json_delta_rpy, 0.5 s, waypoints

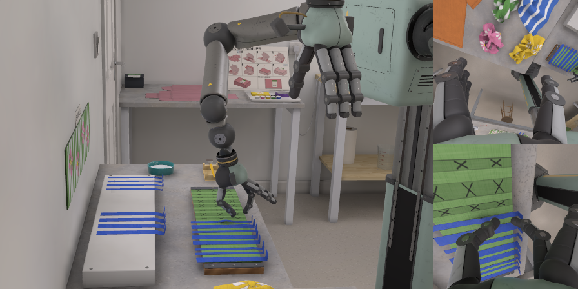R 359 -224 57, -24 8 -97, -92 30 25, 19, tips 0 -20 145, 23 102 130, 0 17 146, -23 102 130. L 548 424 527, 0 0 -100, 0 -100 0, 126, tips 0 76 145, 23 -74 147, 0 -74 147, -23 -74 147. Base. Camera 1093 1246 720, -39 -88 -27, -92 40 3

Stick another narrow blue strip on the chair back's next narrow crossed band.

{"right": {"position": {"x": 79.0, "y": -24.6, "z": -15.4}, "rotation": {"roll": 0.3, "pitch": 0.4, "yaw": 0.1}, "grip": 0.14, "thumb": {"thumb_x": 0.0, "thumb_y": 0.3, "thumb_z": -0.1}, "index": {"index_x": 0.0, "index_y": 0.4, "index_z": -0.4}, "middle": {"middle_x": 0.0, "middle_y": 0.6, "middle_z": -0.1}, "ring": {"ring_x": 0.0, "ring_y": 0.3, "ring_z": -0.3}}, "left": {"position": {"x": -0.4, "y": -0.2, "z": 0.3}}, "base": {"forward": 0.0, "left": 0.1, "turn_left": 0.0}}
